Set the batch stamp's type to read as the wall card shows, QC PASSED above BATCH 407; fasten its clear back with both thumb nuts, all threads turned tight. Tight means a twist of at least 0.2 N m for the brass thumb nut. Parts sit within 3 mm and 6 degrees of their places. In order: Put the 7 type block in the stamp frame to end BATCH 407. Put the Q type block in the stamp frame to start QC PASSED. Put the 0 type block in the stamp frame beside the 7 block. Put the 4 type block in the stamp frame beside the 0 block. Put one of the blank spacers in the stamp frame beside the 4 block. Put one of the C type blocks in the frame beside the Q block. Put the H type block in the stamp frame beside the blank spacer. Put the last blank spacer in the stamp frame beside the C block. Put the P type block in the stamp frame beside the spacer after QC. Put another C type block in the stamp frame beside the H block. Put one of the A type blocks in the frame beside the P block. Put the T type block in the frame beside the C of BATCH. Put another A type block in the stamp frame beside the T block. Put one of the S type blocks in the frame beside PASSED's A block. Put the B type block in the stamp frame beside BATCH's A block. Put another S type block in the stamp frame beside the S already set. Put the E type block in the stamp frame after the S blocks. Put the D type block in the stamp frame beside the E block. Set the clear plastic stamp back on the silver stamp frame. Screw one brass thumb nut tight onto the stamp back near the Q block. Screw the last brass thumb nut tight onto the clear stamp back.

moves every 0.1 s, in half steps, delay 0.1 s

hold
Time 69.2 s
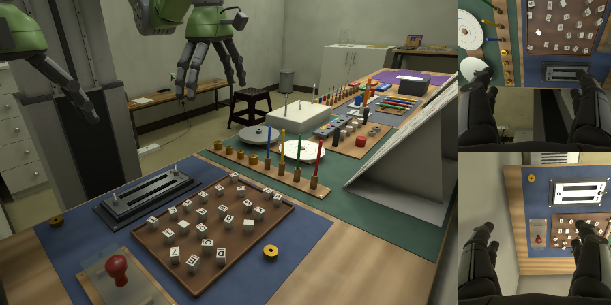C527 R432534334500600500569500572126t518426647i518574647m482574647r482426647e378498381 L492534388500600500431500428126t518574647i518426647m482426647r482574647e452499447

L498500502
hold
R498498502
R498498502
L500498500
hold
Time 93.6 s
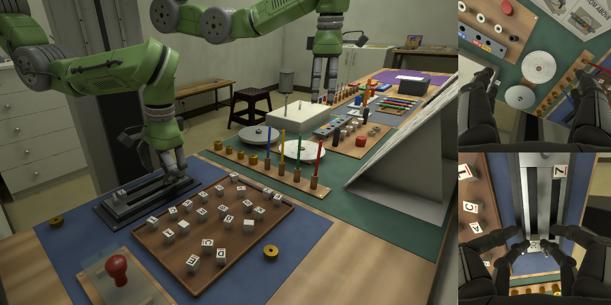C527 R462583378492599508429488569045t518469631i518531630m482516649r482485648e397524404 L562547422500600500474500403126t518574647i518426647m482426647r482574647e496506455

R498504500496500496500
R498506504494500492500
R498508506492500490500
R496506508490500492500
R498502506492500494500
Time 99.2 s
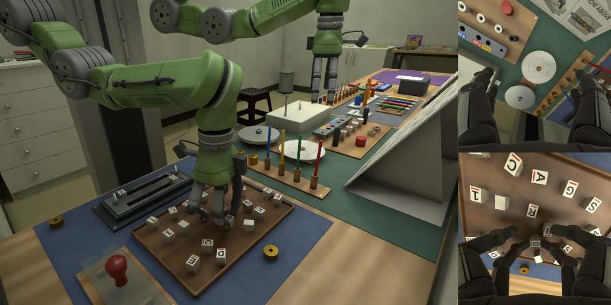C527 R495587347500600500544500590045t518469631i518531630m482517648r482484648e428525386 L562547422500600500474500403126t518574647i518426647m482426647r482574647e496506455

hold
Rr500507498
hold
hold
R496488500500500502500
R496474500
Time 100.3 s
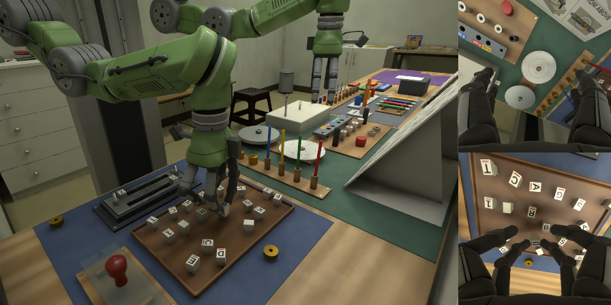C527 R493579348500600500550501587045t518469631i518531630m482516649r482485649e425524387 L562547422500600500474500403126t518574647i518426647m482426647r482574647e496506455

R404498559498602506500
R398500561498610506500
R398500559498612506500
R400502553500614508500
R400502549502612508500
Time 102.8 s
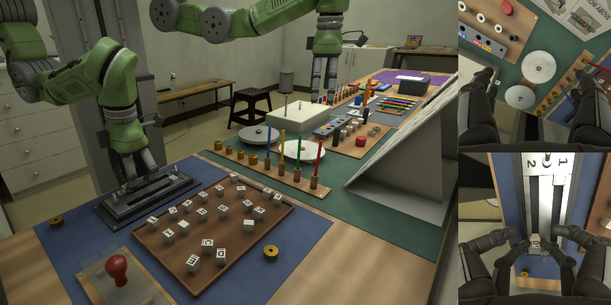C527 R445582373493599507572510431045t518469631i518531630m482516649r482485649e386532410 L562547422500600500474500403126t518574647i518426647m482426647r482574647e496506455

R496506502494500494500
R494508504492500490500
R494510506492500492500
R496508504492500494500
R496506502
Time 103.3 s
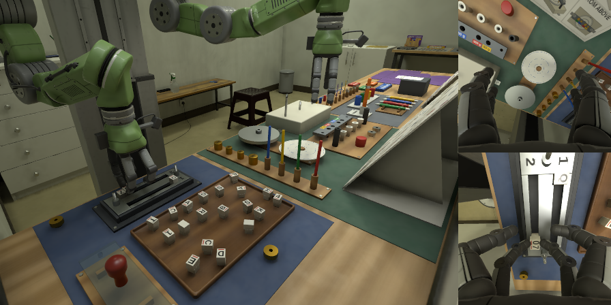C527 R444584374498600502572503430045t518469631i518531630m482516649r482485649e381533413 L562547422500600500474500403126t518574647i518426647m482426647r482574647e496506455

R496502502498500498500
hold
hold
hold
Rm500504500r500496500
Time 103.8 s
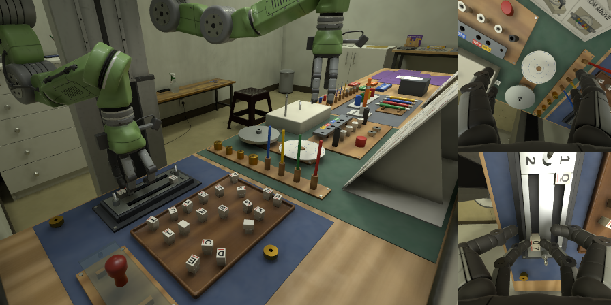C527 R444585374499600500572500430045t518469631i518531630m482516649r482485649e380534413 L562547422500600500474500403126t518574647i518426647m482426647r482574647e496506455

Rm500505500r500495500
Rr500495500
hold
R500498500m500501499r500498499
Rm500502499r500498499
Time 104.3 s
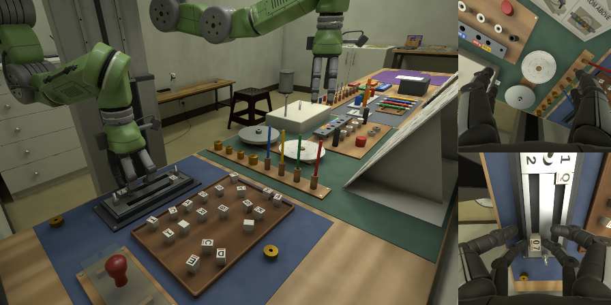C527 R444585374499600500572500430045t518469631i518531630m482521649r482480649e379534413 L562547422500600500474500403126t518574647i518426647m482426647r482574647e496506455

hold
Rm500500499r500499499
Rr500500499
Rm500499499
Rm500500499
hold
R498498500
R498488500
R500474502
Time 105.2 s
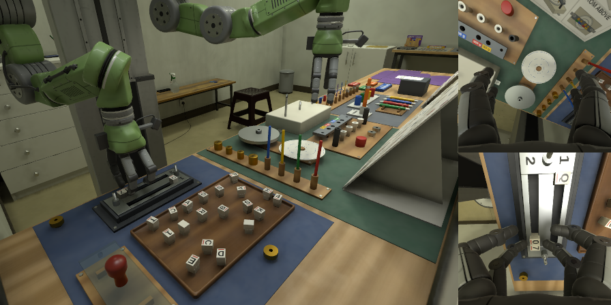C527 R444584374499600500572500431045t518469631i518531630m482521647r482479647e380534413 L562547422500600500474500403126t518574647i518426647m482426647r482574647e496506455

R506464500500496500500
R518462501500488500500
R546474498500468500500
R576486497500448500500
R602496493500432500500
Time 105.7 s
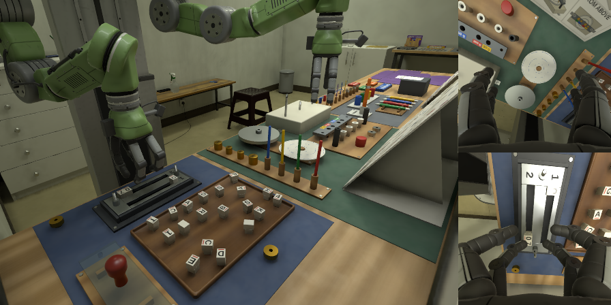C527 R451577373499600499582500442045t518469631i518531630m482521647r482479647e384532410 L562547422500600500474500403126t518574647i518426647m482426647r482574647e496506455

R616498492502424500500
R622498490502418500500
R622496488500416498500
R621498486500416498500
R621498484500416498500
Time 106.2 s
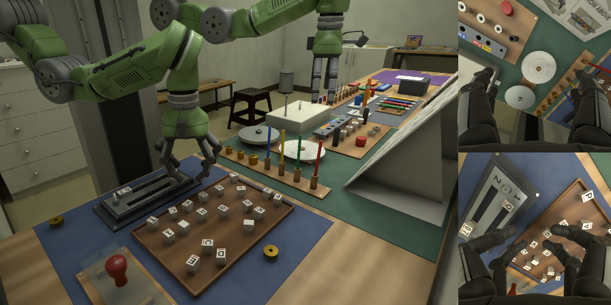C527 R481577371498600500600502508045t518469631i518531630m482521647r482479647e409530399 L562547422500600500474500403126t518574647i518426647m482426647r482574647e496506455

R623498482502416498500
R623500478502418496500
R617506478500422496500
R605512480500430496500
R577516485500448496500
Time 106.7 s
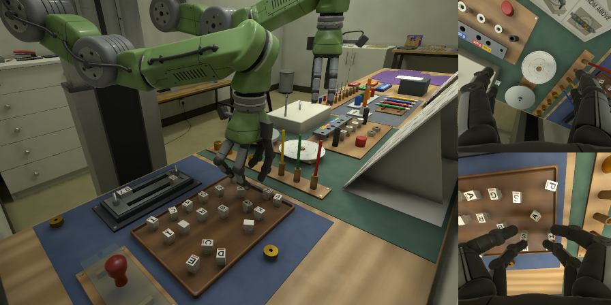C527 R512578366498600500570501572045t518469631i518531630m482521647r482479647e437520391 L562547422500600500474500403126t518574647i518426647m482426647r482574647e496506455

R548518490500466496500
R520516495
R504510498
R496506500500500498500
hold
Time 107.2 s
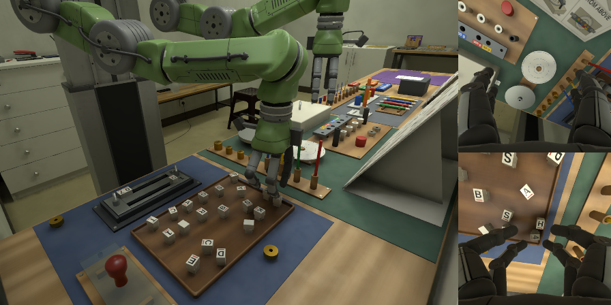C527 R522582364499600500553500585045t518469631i518531630m482521647r482479647e449513387 L562547422500600500474500403126t518574647i518426647m482426647r482574647e496506455

hold
hold
R496510502
R496520502
R496524502
R496520502
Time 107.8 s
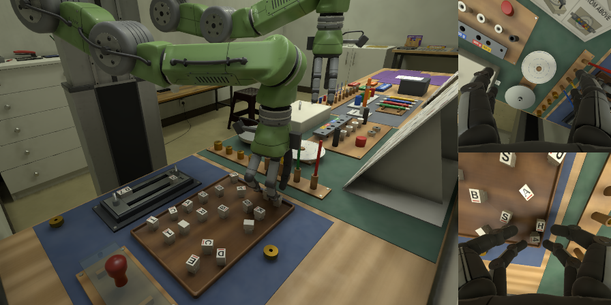C527 R522583364500600500553500585045t518469631i518531630m482521647r482479647e448513387 L562547422500600500474500403126t518574647i518426647m482426647r482574647e496506455

hold
R496504500
hold
hold
Rm500495500r500505500
Rm500496501r500504501
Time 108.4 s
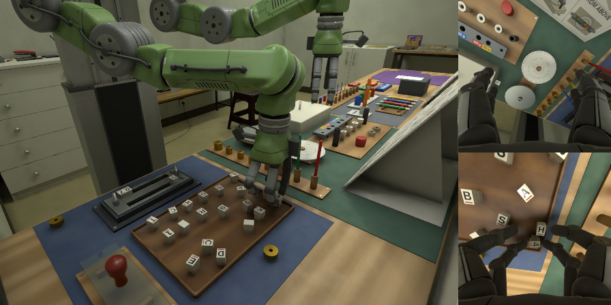C527 R521587364500600500553500585045t518469631i518531630m482521647r482479647e449514387 L562547422500600500474500403126t518574647i518426647m482426647r482574647e496506455

Rm500496501r500504501
Rm500496501r500504501
Rm500495500r500505500
Rm500494500r500506499
Rm500494499r500507498
Rm500493498
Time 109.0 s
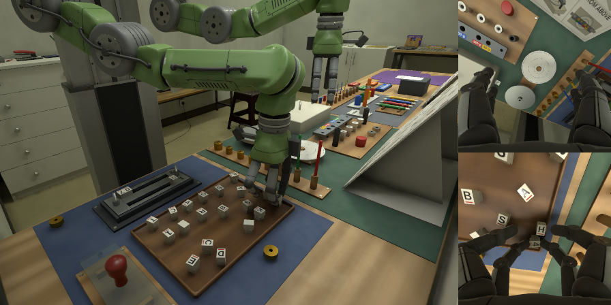C527 R521587364500600500553500585045t518469631i518531630m482516648r482484648e448514387 L562547422500600500474500403126t518574647i518426647m482426647r482574647e496506455

hold
hold
R498486500
R496472502
R492458504498504500500
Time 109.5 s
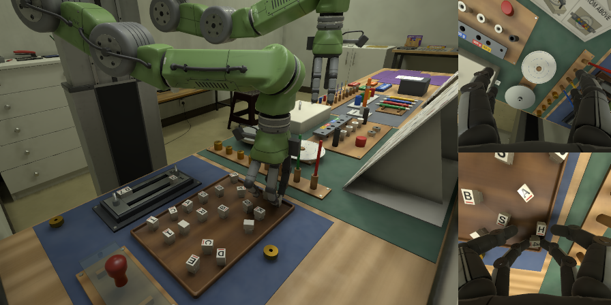C527 R521586364500600500553500585045t518469631i518531630m482516649r482484648e448514387 L562547422500600500474500403126t518574647i518426647m482426647r482574647e496506455

R480454505498512500500
R452464512498530500500
R423480517498550502500
R397494525498568504500
R383498524498578504500
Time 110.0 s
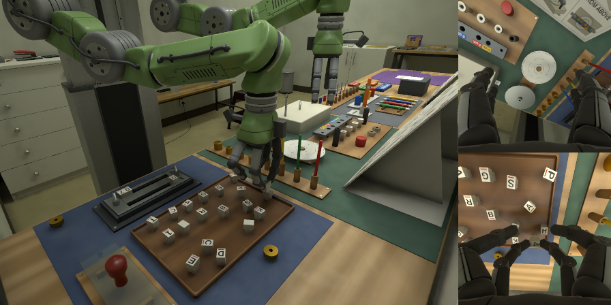C527 R513578366500600498569501573045t518469631i518531630m482516649r482484648e439519391 L562547422500600500474500403126t518574647i518426647m482426647r482574647e496506455

R377500526500584504500
R377500524500586506500
R379502522500586506500
R379502520500586506500
R377502516502586508500
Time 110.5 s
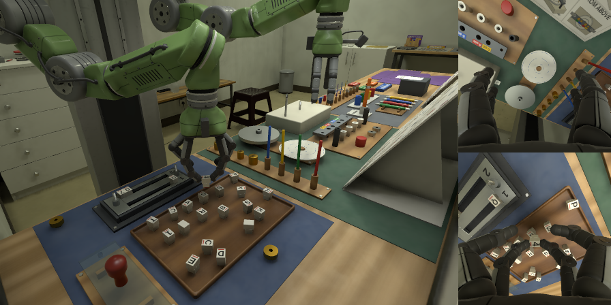C527 R483577372496600499599504509045t518469631i518531630m482516649r482484648e414529398 L562547422500600500474500403126t518574647i518426647m482426647r482574647e496506455

R377502514504586508500e409506531
R384502512504580506500e413502533
R396502511502572504500e423502535
R424506507502552504500e445504528
R452508504502532504500e469500517
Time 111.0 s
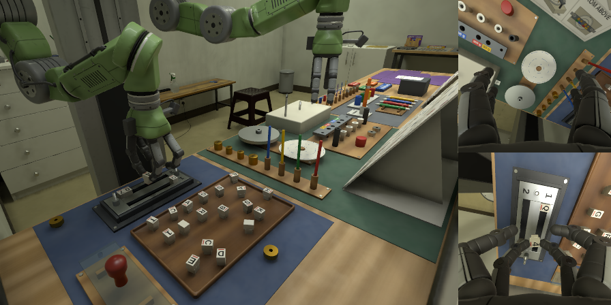C527 R454577376494600505581508442045t518469631i518531630m482516649r482484648e391531406 L562547422500600500474500403126t518574647i518426647m482426647r482574647e496506455

R478512501500516504500
R492518500
R500518500
R498514502
R496508502
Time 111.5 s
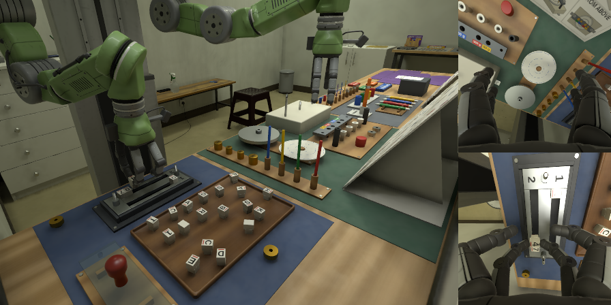C527 R448580376493599507571510430045t518469631i518531630m482516649r482484648e387532409 L562547422500600500474500403126t518574647i518426647m482426647r482574647e496506455

hold
hold
hold
R498502498
R496504496500500498500
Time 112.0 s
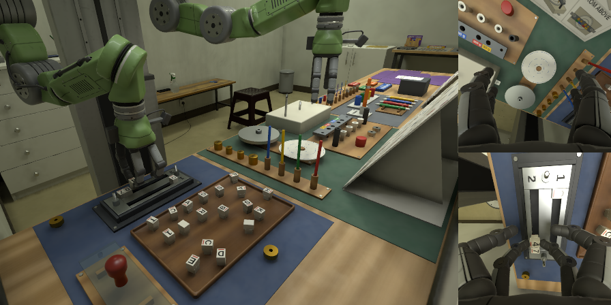C527 R448581377492600507571510431045t518469631i518531630m482516649r482484648e386533409 L562547422500600500474500403126t518574647i518426647m482426647r482574647e496506455

R494506498
R494506500
R496504500
R500502498
R500502500498500498500
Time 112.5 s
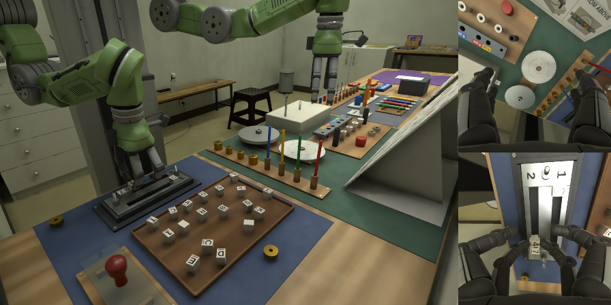C527 R447583376493600507571509431045t518469631i518531630m482516649r482484648e386533409 L562547422500600500474500403126t518574647i518426647m482426647r482574647e496506455

R498504500496500496500
R496506502494500494500
R496508504492500492500
R494506504492500492500
R496504504494500492500
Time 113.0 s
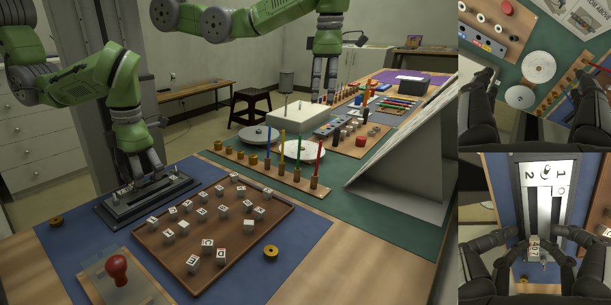C527 R447584376498600502572503430045t518469631i518531630m482516649r482484648e383534411 L562547422500600500474500403126t518574647i518426647m482426647r482574647e496506455

hold
R498500502498500498500
hold
hold
Rm500505500r500495500
hold
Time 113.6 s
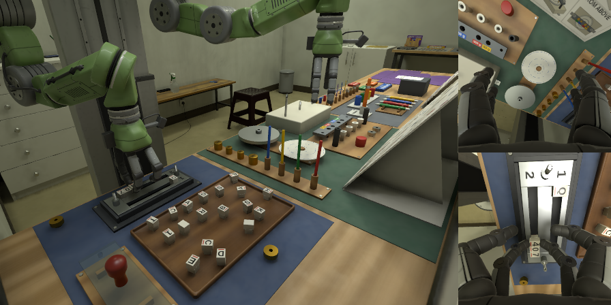C527 R447585376501600500571500430045t518469631i518531630m482516649r482484648e380535412 L562547422500600500474500403126t518574647i518426647m482426647r482574647e496506455

Rm500505500r500495500
hold
Rm500501499r500499499
hold
Rm500500499r500500499
Rr500500499
hold
Rm500501499
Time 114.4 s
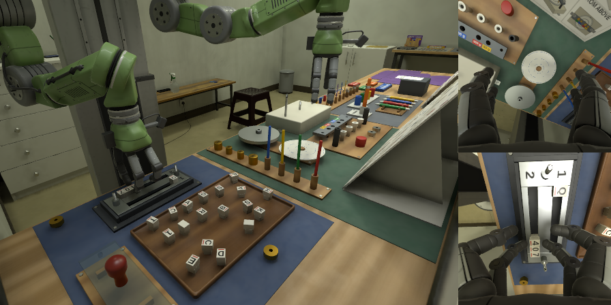C527 R447585376501600500571500430045t518469631i518531630m482521647r482479647e380535412 L562547422500600500474500403126t518574647i518426647m482426647r482574647e496506455

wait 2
R498486500
R500472500
R506462498500498500500
R516462493500494500500
R545472479500486500500
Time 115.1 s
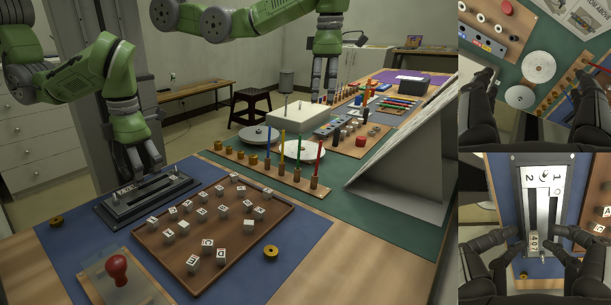C527 R448579376501600500572499431045t518469631i518531630m482521646r482479647e381534412 L562547422500600500474500403126t518574647i518426647m482426647r482574647e496506455

R575486465500478500500
R600496453500472502500
R612498448500468500500
R618498446500466500500
R618498446500464498500
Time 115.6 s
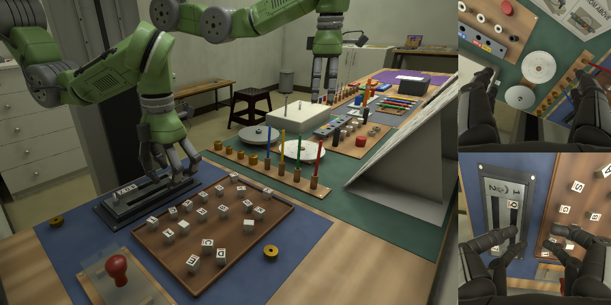C527 R470577365499600500586501449046t518469631i518531630m482522646r482479647e401533401 L562547422500600500474500403126t518574647i518426647m482426647r482574647e496506455

R618498444498464498500
R616500444498466498500
R610504448500468498500
R600510451500470496500
R573516462498476496500
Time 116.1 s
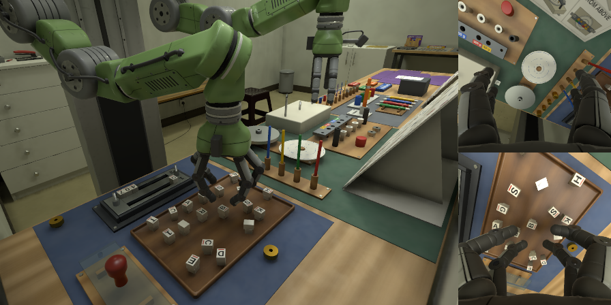C527 R500578351498600501597502476045t518469631i518531630m482522646r482479647e430525387 L562547422500600500474500403126t518574647i518426647m482426647r482574647e496506455

R547518478498486496500
R518516493
R504510498500498498500
R496506500
hold
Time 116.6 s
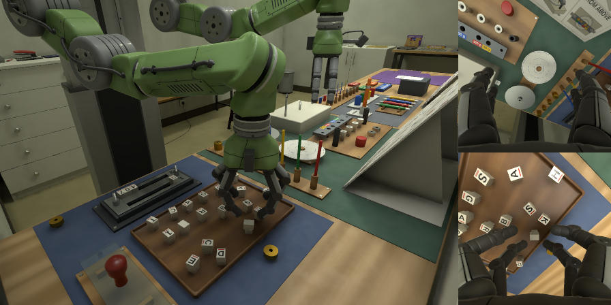C527 R509581347499600500599501485045t518469631i518531630m482522646r482479647e440519381 L562547422500600500474500403126t518574647i518426647m482426647r482574647e496506455

hold
hold
R498510502
R496520504498500498500
R496524502
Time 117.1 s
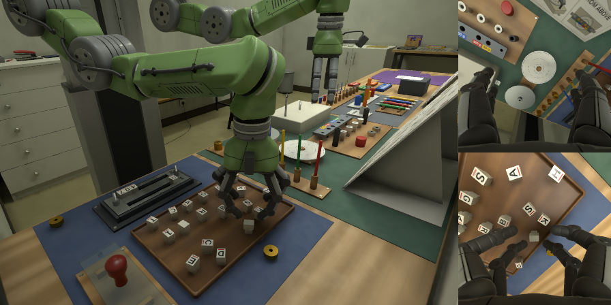C527 R509583347500600500599500485045t518469631i518531630m482522646r482479647e440519381 L562547422500600500474500403126t518574647i518426647m482426647r482574647e496506455

R496522500
R498512500
hold
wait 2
Rm500496501r500504501
hold
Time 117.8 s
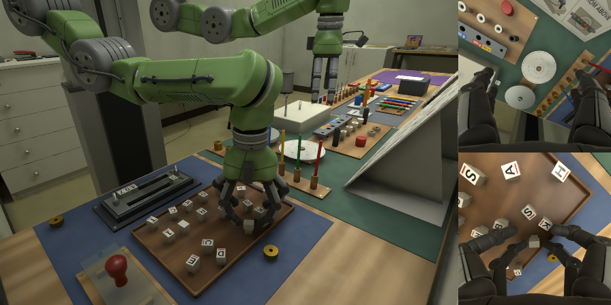C527 R509587347500600500599500485045t518469631i518531630m482522646r482479647e440520382 L562547422500600500474500403126t518574647i518426647m482426647r482574647e496506455

Rm500496501r500504501
Rm500496501r500505500
Rm500495500r500506500
Rm500494500r500506499
Rm500494499r500507499
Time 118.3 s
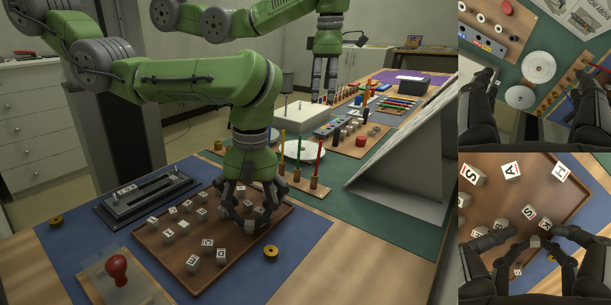C527 R509587347500600499599500485045t518469631i518531630m482517648r482484648e440520382 L562547422500600500474500403126t518574647i518426647m482426647r482574647e496506455

Rm500493499r500507498
hold
hold
R498486500
R496472500502498500500
R490458504500492500500
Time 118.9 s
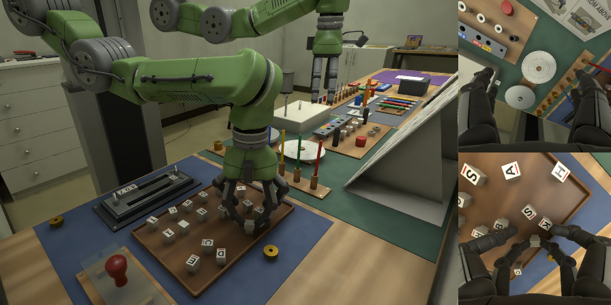C527 R509586347500600500599500485045t518469631i518531630m482516649r482485649e440520382 L562547422500600500474500403126t518574647i518426647m482426647r482574647e496506455

R478454509500482500500
R453466520500456498500
R425482531500428498500
R399496541502404498500
R386498544502390498500
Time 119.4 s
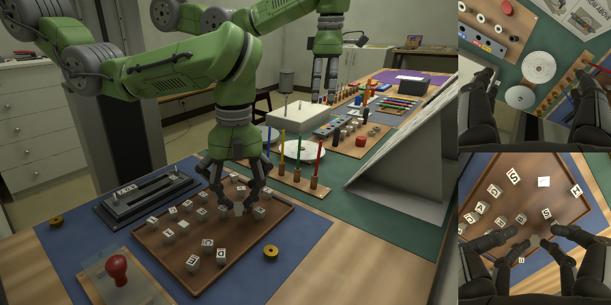C527 R501578351502600500599498515045t518469631i518531630m482516649r482485649e431524386 L562547422500600500474500403126t518574647i518426647m482426647r482574647e496506455

R382500544502384498500
R385502540504382498500
R391502538504380500500
R393502536504380502500
R397502537504382502500
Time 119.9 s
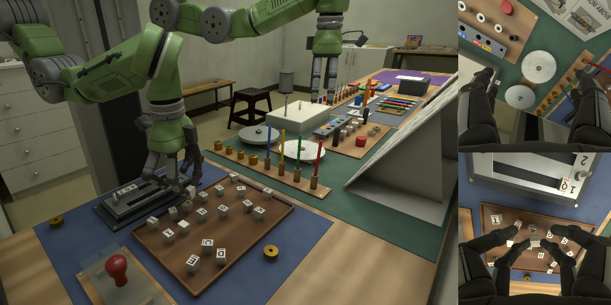C527 R472577361503600504540495592045t518469631i518531630m482516649r482485649e405529398 L562547422500600500474500403126t518574647i518426647m482426647r482574647e496506455

R401502537506382504500
R409502535504388504500
R421502531504398504500
R443504524504426504500
R465506517502454502500
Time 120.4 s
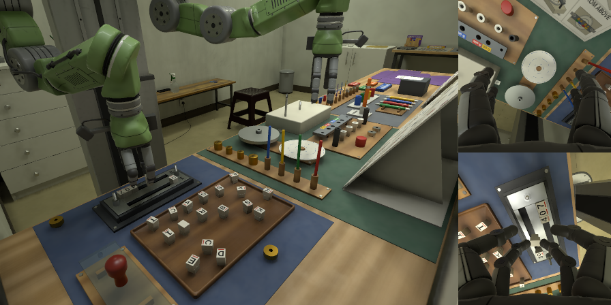C527 R450577370497600507452492588045t518469631i518531630m482516649r482485649e388524409 L562547422500600500474500403126t518574647i518426647m482426647r482574647e496506455

R484512507500478502500
R492516504
R498518502
R498514502500500500500
R498508500
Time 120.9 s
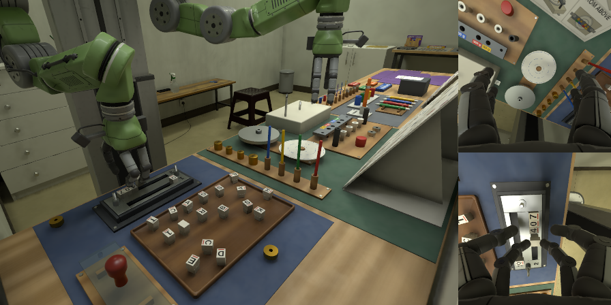C527 R444581373493600507429490569045t518469631i518531630m482516649r482485649e385524411 L562547422500600500474500403126t518574647i518426647m482426647r482574647e496506455

hold
Re498486502
hold
hold
R496500498502502498500
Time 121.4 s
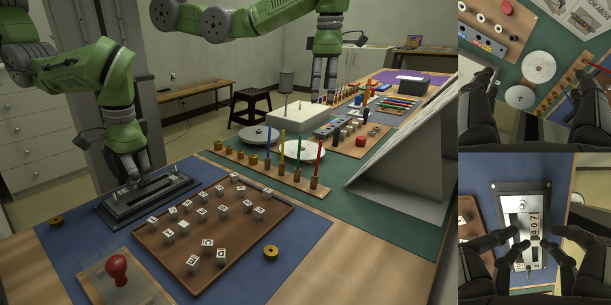C527 R444582372493600507429490569045t518469631i518531630m482516649r482485649e385523411 L562547422500600500474500403126t518574647i518426647m482426647r482574647e496506455

R494500496504504498500
R494502496
R496504498
R498504500
R500502500
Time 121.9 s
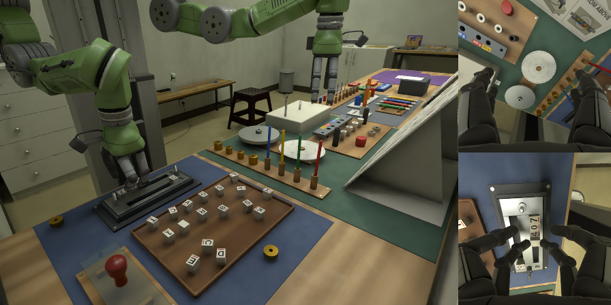C527 R443582372494599509430489570045t518469631i518531630m482516649r482485649e385523411 L562547422500600500474500403126t518574647i518426647m482426647r482574647e496506455

R500502500498500498500
R498504500496500496500
R496506502494500494500
R496508504492500492500
R496508504492500492500
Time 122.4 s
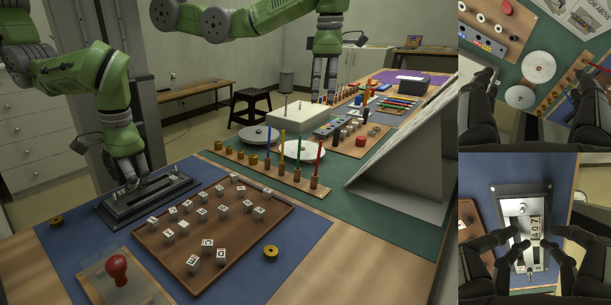C527 R444583372495600507429492570045t518469631i518531630m482516649r482485649e383524412 L562547422500600500474500403126t518574647i518426647m482426647r482574647e496506455

R496506504492500492500
hold
hold
hold
Rm500503500r500495500
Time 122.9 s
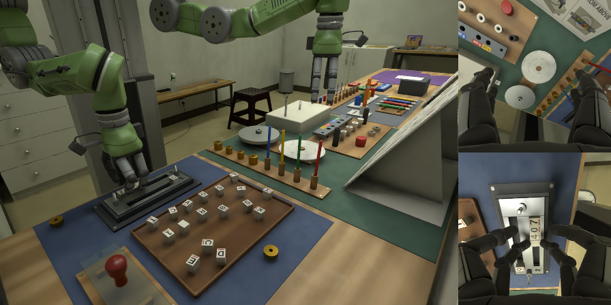C527 R443585372501600502429499571045t518469631i518531630m482516649r482485649e379525415 L562547422500600500474500403126t518574647i518426647m482426647r482574647e496506455

Rm500505500r500496499
Rm500505500r500496499
Rm500502500r500496500
Rm500501499r500497500
Rm500501499r500498499
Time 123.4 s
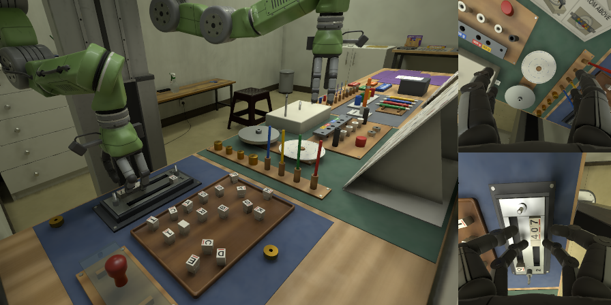C527 R443585372501600502429499571045t518469631i518531630m482521649r482480648e379525415 L562547422500600500474500403126t518574647i518426647m482426647r482574647e496506455

hold
Rm500501499
hold
Rm500500499
Rm500499499
hold
R498498502
R498490502
R498478500
R500466498
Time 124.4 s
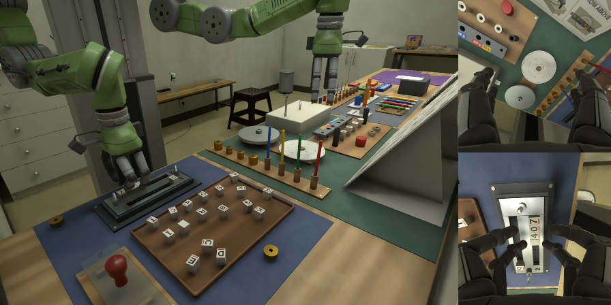C527 R443583372501600502429499571045t518469631i518531630m482521647r482479647e379525415 L562547422500600500474500403126t518574647i518426647m482426647r482574647e496506455

R508462492500504500500
R525472477500510500500
R541484459500518500500
R562494442500526500500
R576502433498530502500
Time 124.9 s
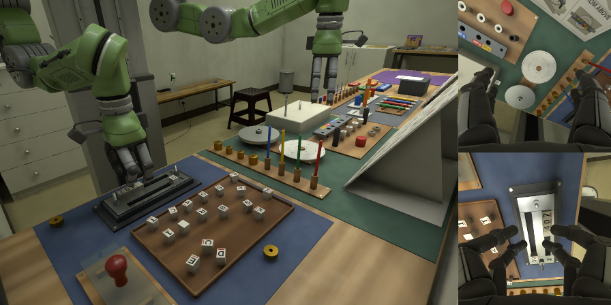C527 R449577366501600501436500577045t518469631i518531630m482521647r482479647e385524411 L562547422500600500474500403126t518574647i518426647m482426647r482574647e496506455

R576508433498530502500e582502441
R566510440498526500500e568498450
R543514459498520498500
R523514479498512498500
R508512492
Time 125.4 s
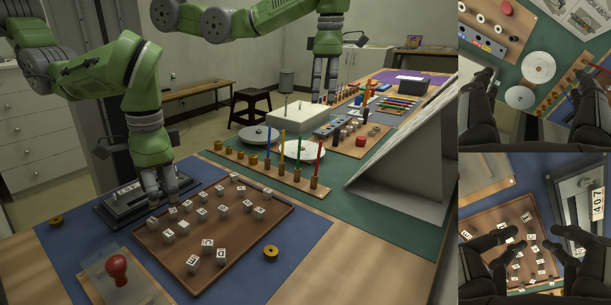C527 R466580351500600501454499589045t518469631i518531630m482521647r482479647e404525397 L562547422500600500474500403126t518574647i518426647m482426647r482574647e496506455

R500510498
hold
hold
hold
R500510502
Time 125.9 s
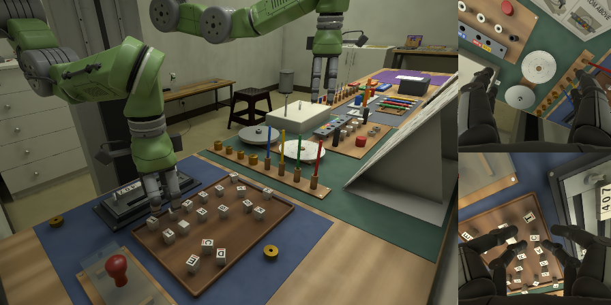C527 R466582351500600500455500589045t518469631i518531630m482521647r482479647e405525396 L562547422500600500474500403126t518574647i518426647m482426647r482574647e496506455

R500522502498502500500
R498526500
R498522500500500500500
R498512500
R498504502
